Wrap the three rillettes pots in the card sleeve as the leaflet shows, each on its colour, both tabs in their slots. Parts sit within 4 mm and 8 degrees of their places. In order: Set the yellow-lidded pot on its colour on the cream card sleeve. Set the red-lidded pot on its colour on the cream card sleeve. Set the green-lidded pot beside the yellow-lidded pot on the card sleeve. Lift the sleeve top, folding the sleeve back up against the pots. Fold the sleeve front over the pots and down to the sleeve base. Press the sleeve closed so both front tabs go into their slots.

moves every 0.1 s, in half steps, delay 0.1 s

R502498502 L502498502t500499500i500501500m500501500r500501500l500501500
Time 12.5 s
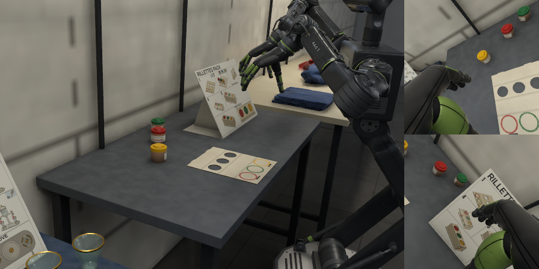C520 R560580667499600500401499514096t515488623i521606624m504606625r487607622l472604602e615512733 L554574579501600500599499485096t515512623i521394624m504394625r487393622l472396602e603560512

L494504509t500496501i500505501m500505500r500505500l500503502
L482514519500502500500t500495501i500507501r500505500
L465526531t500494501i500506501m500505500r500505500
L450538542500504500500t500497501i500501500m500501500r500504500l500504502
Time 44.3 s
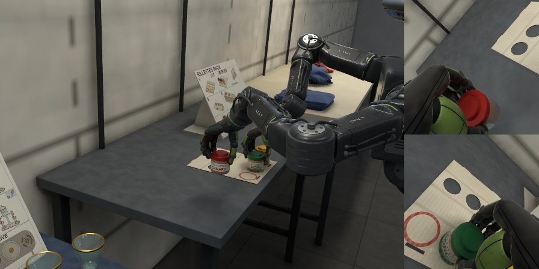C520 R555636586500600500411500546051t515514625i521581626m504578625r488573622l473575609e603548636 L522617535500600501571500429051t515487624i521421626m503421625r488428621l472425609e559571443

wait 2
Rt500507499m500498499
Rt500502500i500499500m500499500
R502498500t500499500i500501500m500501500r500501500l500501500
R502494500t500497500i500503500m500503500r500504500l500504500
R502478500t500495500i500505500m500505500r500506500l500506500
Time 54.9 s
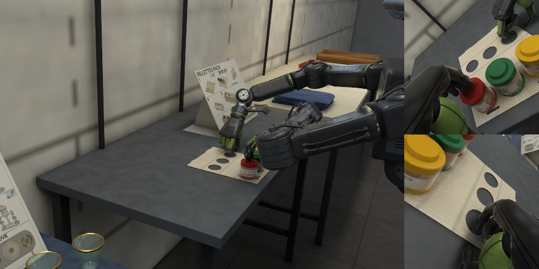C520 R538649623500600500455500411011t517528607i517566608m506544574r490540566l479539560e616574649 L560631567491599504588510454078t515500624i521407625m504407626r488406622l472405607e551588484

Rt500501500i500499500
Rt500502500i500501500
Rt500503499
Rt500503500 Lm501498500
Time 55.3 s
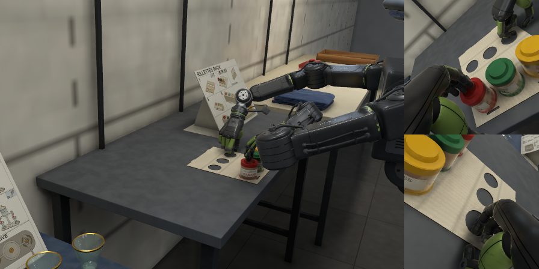C520 R538649623500600500455500411008t518531607i518564607m506544574r490540566l479539560e616575649 L560631567491599504588510454078t515500624i521407625m504407626r488406622l472405607e551588484

Rt500503500
hold
Rt500502500
R502502498
R500502496t500498499i500499500l500500499 Lm500499501
R500502494t501503497i501494498m500500498r500500497l500500498
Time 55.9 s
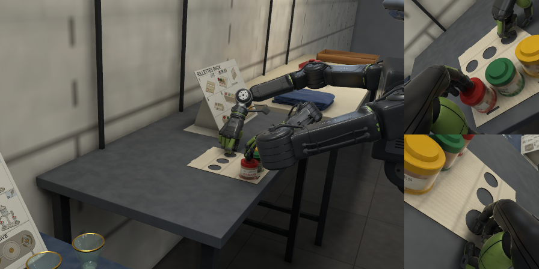C520 R538649623500600500455500411004t518535606i518565607m506544574r490540566l479539560e616575649 L560632567491599504588510454079t515500624i521407625m505406625r488406622l472405607e551588484

R500502492t501508495i501491496m500500497l501500497
R500500494t501509496i501490496m500500497r500500497 Lm500500501
Rt501510496m500500497r500500497l501501497
Rm500500497r500500497 Lm500501501
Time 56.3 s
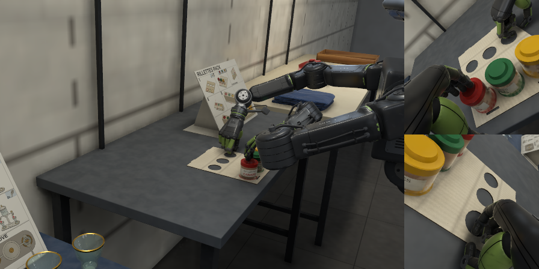C520 R538649622500600500455500411003t518535605i518562607m506544571r490540563l479539557e616575649 L560632567491599504588510454079t515500624i521407625m504405625r488406622l472405607e551588484

Ri502491496m500500497r500500497l501500498
Rt501510495m500500497r500500497l500500498
hold
Rm500500497r500501497l500500498 Lm500502500
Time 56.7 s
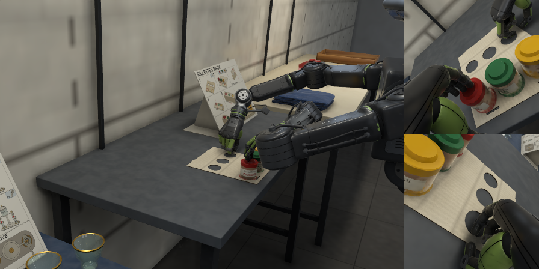C520 R538649622500600500455500411003t518535606i518562607m506544567r490540559l479540554e615574649 L560632567491599504588510454079t515500624i521407625m504405625r488406622l472405607e551588484

R502496496500500502500
R502492496502500504500m500500497l500501498
R502486496506500508500t501511494i501490495m500501498r500501499
R504478494508500514500
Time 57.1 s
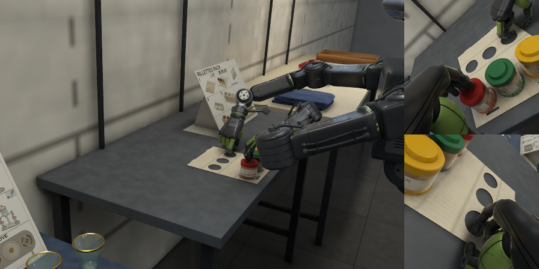C520 R537648622498600501455500411003t518535606i519562607m506544564r490541557l478540552e616574649 L559632567491600504588510454079t515500624i521407625m504406625r488406622l472405607e551588484

R506472494510500520500 Lm499502501
R508470494510500522500r499501499l500501499
R510468492512500526500e532470524
R512466490516500528500
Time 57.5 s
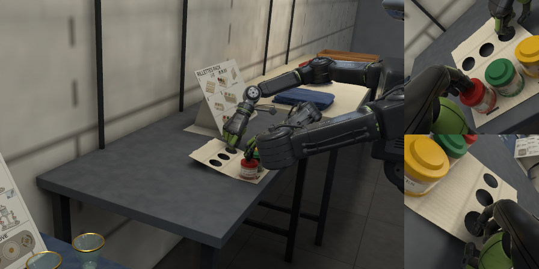C520 R538643622483598508455500411004t518535606i518562607m506545563r490542556l478541551e622570654 L560632567491600504588510454079t515500624i521407625m504406625r488406622l472405607e551588484

R514464488516500530500 Lm500502501
R516462488516500532500
R518466488514500530500
R518468488514500528500
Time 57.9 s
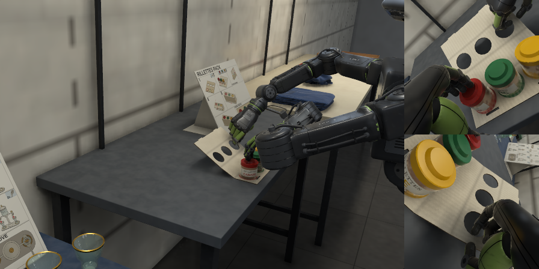C520 R540636621462590520454500411004t518535606i518562608m506545563r490542556l478542551e630562659 L560632567491599504588510454079t515500624i521407625m503406625r488406622l472405607e551588484

R520474484512498524500 Lm501502501
R520478482510498520500
R520482482510498520500
R518484486510500520500
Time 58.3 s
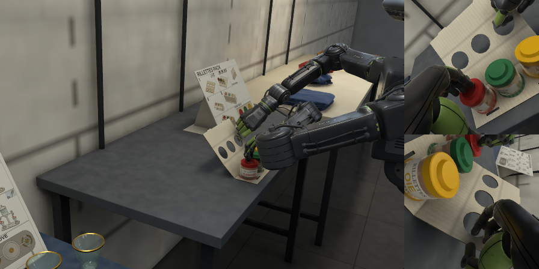C520 R543631619447580527455500411004t518534606i518562608m506545563r490542556l478542551e637558662 L559632567491599504588510454078t515500624i521407625m504407625r488406622l472405607e551588484

R518486486510500518500
R508492490 Lm501502501
R496502498498500494500 L504506496
R486512504492500482500
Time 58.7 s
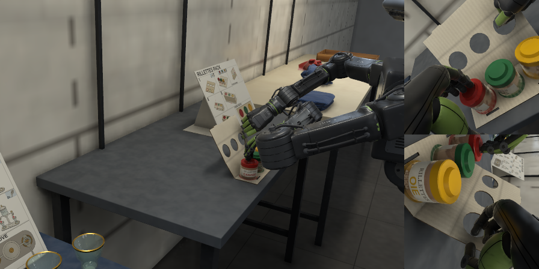C520 R546629618439573531455500411004t518534606i518562607m506545563r490542556l478542551e644566664 L560632567491599504588510454078t515500624i521407625m504407625r488406622l472405607e551588484

R482514506488500478500 Lm501502501
R484510506490500482500
hold
hold
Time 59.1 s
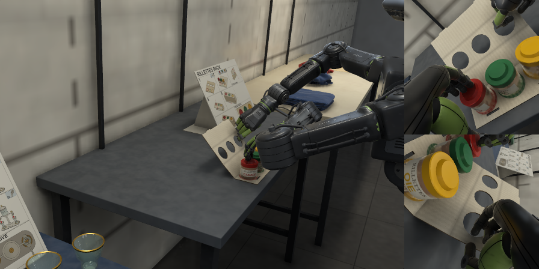C520 R543632619449582525455499411004t518534606i518562607m506545563r490542556l478542551e635556661 L559632567491599504588510454078t515500624i521407625m504407625r488406622l472405607e551588484

hold
L506484496t500494500i500506500m500507500r500506500l500505502
L506462498t500488500i500512500m500512500r500512500l500511502e492476506
L494436514500500496500t500488500i500512500m500512499r500512500l500511502e488462516
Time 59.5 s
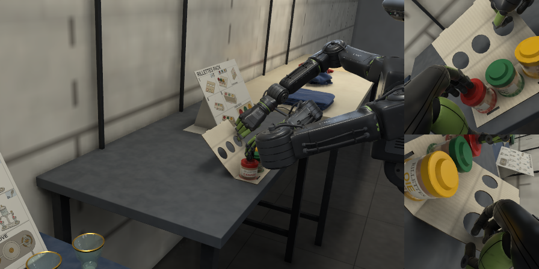C520 R542632619449583525455499411004t517534606i518562607m506545563r490542556l478542551e634555661 L560629566492600504588509454071t515497624i521411625m504411626r488410622l472408608e551588484

L480426532498500494500t500489500i500512500m500512500r500512500l500512500e488456530
L460432552496500492500t500489500i500511500m500511500r500511500l500510500
L445442568494500490500t500490500i500505500m500505500r500505500l500503500
L437450574494500488500t500501500r500504500l500504500
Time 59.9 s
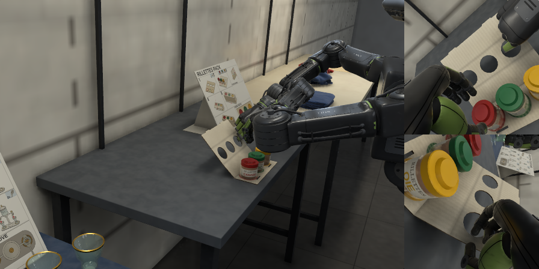C520 R542632619449583525455500411004t518534606i518562607m506545563r490542556l478542551e634555661 L554616575496600501589504454041t515482624i521426626m504427626r488426622l472424609e549579490

L433454573496500490500t500496499i500504499m500503499
L427462569498500492500t500497500i500503500m500502500r500502500
L419474565498500496500t501493499i500503499e510468554
L412488557500500498500t500499500i500500501
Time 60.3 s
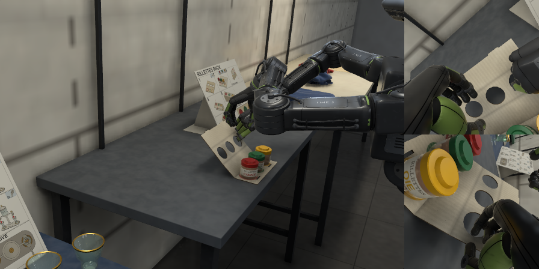C520 R542632619449583525455500411004t518534606i518562607m506545563r490542556l478542551e634555661 L539608591504600497588495454034t515478624i521429625m504429625r488428622l472427609e549572503

L410498549t500495499i500503499m500502499
L420510539t500501501i500499501m500501500
L438520530i500499500
L468536514
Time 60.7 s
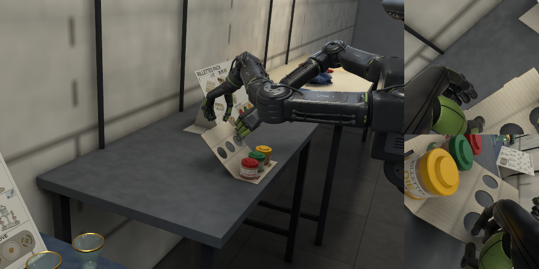C520 R542632619450583525455500411004t518534606i518562607m506545563r490542556l478542551e635555661 L521608602506600497588493454031t515475624i521430625m504430625r488428622l472427609e553568514

L494548500t500501500
L508548490
L510538490
L508522494
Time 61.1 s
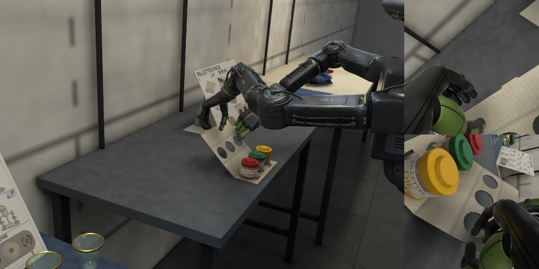C520 R542632619449583525455500411004t518534606i518562607m506545563r490542556l478542551e635555661 L519618603505600498588494454033t515477624i521429625m504429625r488428622l472427609e554573516

hold
L502500496
hold
hold
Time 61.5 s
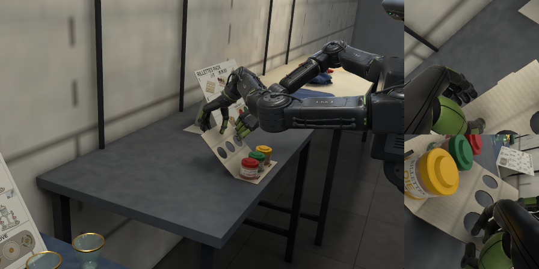C520 R542632619449583525455500411004t518534606i518562607m506545563r490542556l478542551e635555661 L520620602505600498588495454033t515477624i521429625m504429625r488428622l472427609e554575515

hold
Lt500495500i500505500m500505500r500505500l500505500
hold
Lt500495500i500505500m500505500r500505500l500505500
Lt500495500i500505500m500505500r500505500l500505500
Lt500496500i500505500m500505500r500505500l500506500
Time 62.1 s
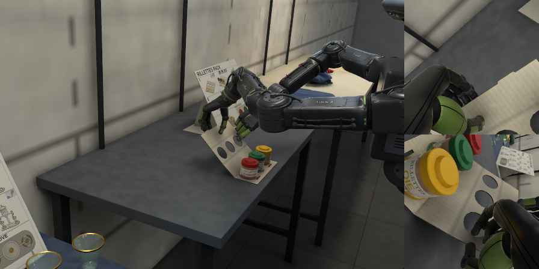C520 R542632620449583525455500411004t518534606i518562607m506545563r490542556l478542551e635555661 L520620602505600498588495454023t515472624i521434625m504434625r488433622l472432609e554575515

Lt500496500i500505500m500505500r500505500l500506500
Lt500496500i500505500m500505500r500505500l500506500
Lt500496500i500505500m500505500r500505500l500501500
Li500505500m500505500r500505500
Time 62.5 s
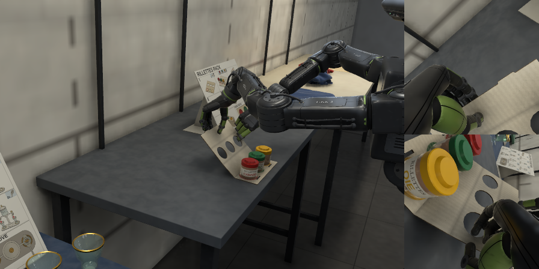C520 R542632619449583525455500411004t518534606i518562607m506545563r490542556l478542551e635555661 L520620602505600498588495454012t515468625i521440625m504441626r488439622l472438610e554575515

Lt499500500i500505500m500505500r500505500
Li500501500m500505500r500501500
Lt500491498i500504499m500501499r500502499l500502499
Lt502479493i499509496m500503497r500503499
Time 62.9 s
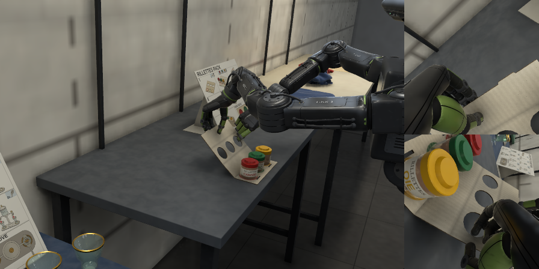C520 R542632619449583525455500411004t518534606i518562607m506545563r490542556l478542551e635555661 L520620602505600498588495454007t515468625i521444626m504446626r488444622l472437610e554575515

Lt504469487i499515493m500505496r500504498l501502499
Lt504469485i499515493m500507496r501505498l501502500
hold
Lt504471487m501507497
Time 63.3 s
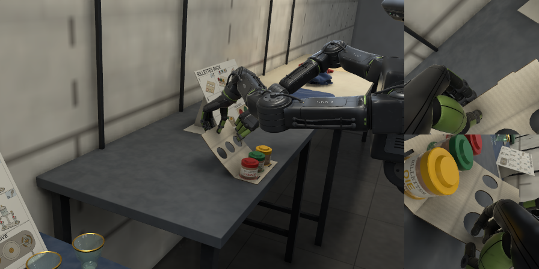C520 R542632620449583525455500411004t518534606i518562608m506545563r490542556l478542551e634555661 L520620602505600497588494453001t515463624i521447624m504447624r487445621l472438609e554575515

Ll500503499
hold
Rt501506497i501495498
Rt500500499i500499500
Rt500498500i500502500
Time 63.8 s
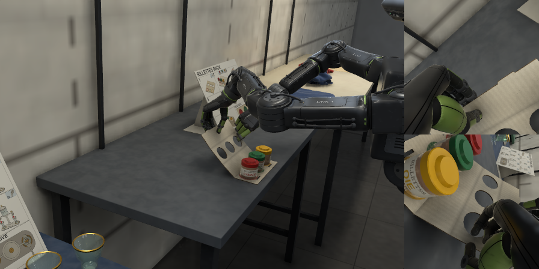C520 R542632620449583525455500411004t518534606i518562608m506545563r490542556l478542551e634555661 L520620602505600497588494453001t515464624i521447624m505448625r488445621l472439609e554575515

Rt500495502i500505500
Rt499492500i499508500m500499504r500500503l500499503
Rt499493500m500499507r500499504
Rm500499507r500498507l501498506
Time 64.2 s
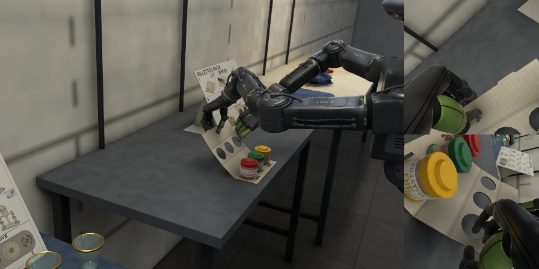C520 R542632619449583525455499411013t517528607i517568608m506544565r490542558l478541552e635555661 L520620602505600497588494453001t516463624i521447624m505448625r488445621l472439609e554575515

Rt500498500m500500506l501499503
R508490494m500500504r500500504
R518474490500502500500m500500503r500500502l500500502
R524464492496504496500r500500502e524492508
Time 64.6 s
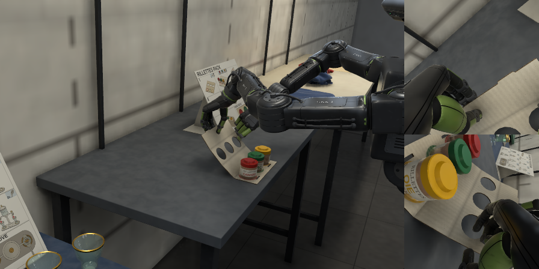C520 R543631619449583525455500411016t517525606i517569608m506543573r490540564l478540556e635555661 L520620602505600497588494453001t516463624i521447624m505448625r488445621l472439609e554575515

R524468502492508490500r500500502e526490508
R524476516486512482500l501500502e526496508
R526480522480516478500e528498508
R526480526478518476500 L500496498
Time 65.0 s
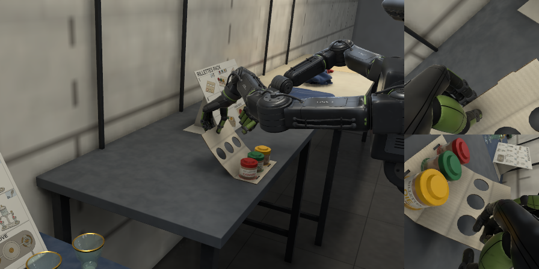C520 R549625621459589522449497414016t517525606i517569608m506543574r490540566l479540559e641554663 L520620602505600497588494453000t516463624i521447624m505447625r488445621l472439609e554575515

R528482528478518474500
R528480526478518474500 L508490494502500502500
R528482528478518474500 L522478486504500506500e490492480
R528482528478518474500 L534470480504498510500e488490470
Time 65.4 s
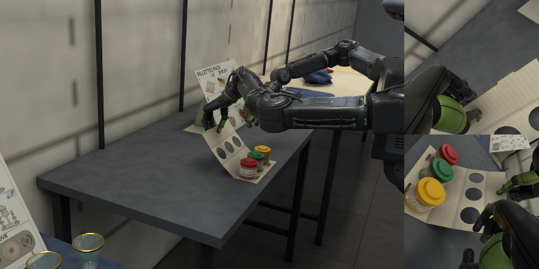C520 R555622627479597510437494422016t517525606i517569608m506543574r490540566l479540559e647554664 L521619602504600498588495453000t516462624i521447624m505447625r488445621l472439609e554575515

R528482530478520474500 L542466476506498512500e488494470
R528482528478520476500 L544466474508498512500e488494468
R526482528478518476500 L546468474508500514500
R524482524480520476500 L546472474510500518500
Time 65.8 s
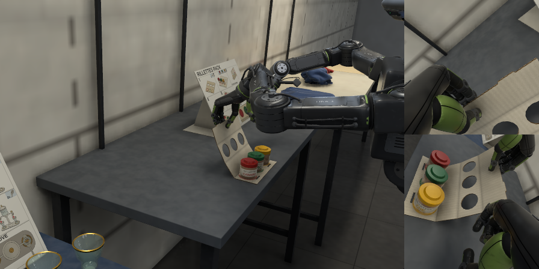C520 R562619633498600495426495433016t517525606i517569608m506543574r490540566l479540559e651554665 L529612597495600503588506453000t516461623i521447624m505447625r488446621l472440609e551573508

R522480516484524478500 L548476474512500524500t503473487i499513495m500508496r500504498l501501500
R518476504490530480500 L550484472514498528500
R510472488498534484500 L550492472516498530500
R502472474504534490500 L550498472516500530500
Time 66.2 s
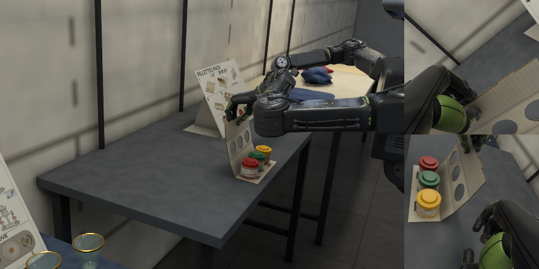C520 R566615636511598484414501449016t517525606i517569608m506543574r490540566l479540559e654553666 L538608593477596512585526455000t516461623i522448625m505447624r488446621l473441609e549574501

R496472464508536494500e498462494 L550504470516500530500
R494472458512536496500e492464494 L550510470514500528500e504518500
R492472456512536496500e486474494 L550518472512500524500e506520504
R490474458512536496500e478474492 L548524472510498518500i498514494e508524510
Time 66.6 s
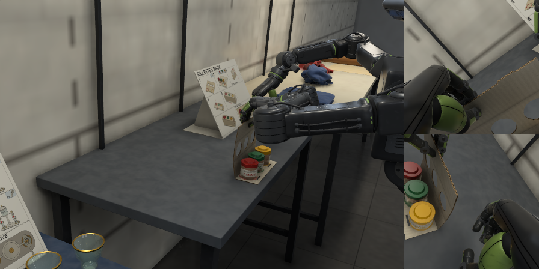C520 R566609629512598487404508473016t517525606i517569608m506543574r490540566l479540559e654546665 L548607587456587523577550459000t516460623i522447625m505447625r488446621l473441609e549578499

R490472458512536496500 L548532472506498512500
R492474458512536494500 L544540472502500508500
R490472458512536494500 L542548474500500504500t503476489i497516492m500510495l499500500
R486480454512536496500 L534548478t503474488i497516493m500509497r500502500
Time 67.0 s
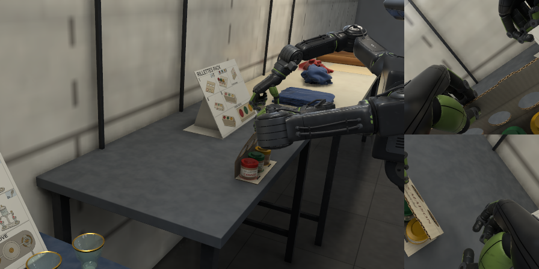C520 R564604620512599493401512500016t517525606i517569608m506543574r490540566l479540559e649540662 L559611582448581529571559462000t516459623i522447625m505446625r488446620l473441609e551582500

R480490446510538496500 L528540480
R474506436508538498500e420462455 L518528484t504472486m500507497e508514508
R469520428504536498500e410472447
R469530428502532498500e410486445
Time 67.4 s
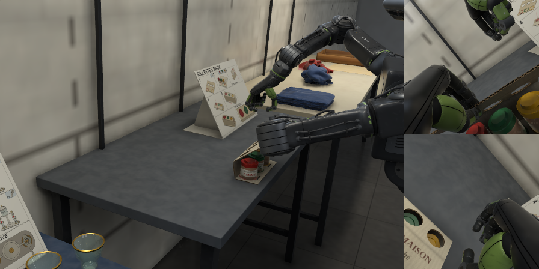C520 R559604609513599496405514528016t517525606i517569608m506543574r490540566l479540559e635531655 L565618580448580529571559462000t515460624i519447625m504447625r487447621l472441609e553588502

R470534436500526500500e418502447
R476534452500518502500e438508460
R486532470500510500500 L498506496
R494524484500506500500
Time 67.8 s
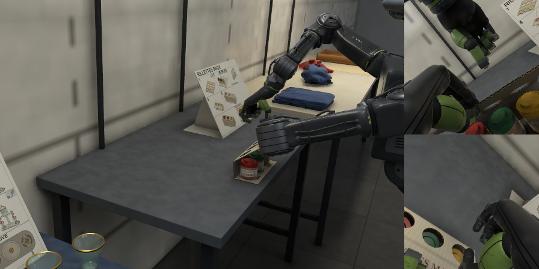C520 R553611597512599494411514544016t517525606i517569608m506543574r490540566l479540559e618530644 L565618579448580529571559462000t515460624i519447625m503447625r487447621l472441609e553587502

hold
R502500496
hold
L496504496
Rt500499501i500501502m500500501 Lt503471485
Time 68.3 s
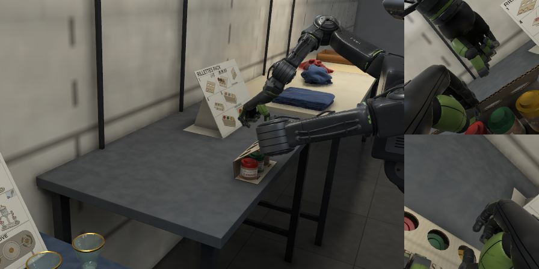C520 R553614596512599493412514545016t517525606i517569608m506543574r490540566l479540559e615531642 L565618579448580529571559462000t515460624i519447625m503447625r487447621l472441609e553588502

Rt501494509i499508511m500501512r500500503l500499501
Rt501482516i501522517m499511532r499501525l501497513
Rt501473515i502527513m498540546r498527550l499509537
Rt498471507i504522505m498559536r497557549l495541546
Rt499482501i502511500m499550516r499557527l492566526
